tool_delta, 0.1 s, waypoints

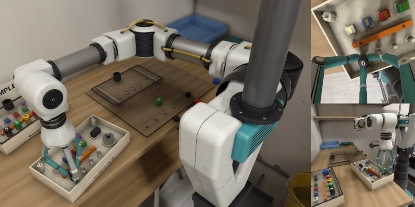R -242 650 465, 1 100 -1, 100 -1 10, 19, tips 0 -14 199, 13 8 200, -15 9 199. Base. Camera 711, 0 64 77, 100 0 0

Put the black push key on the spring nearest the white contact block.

R500500500500500500507t500496500i504502500m497501500 B500500500
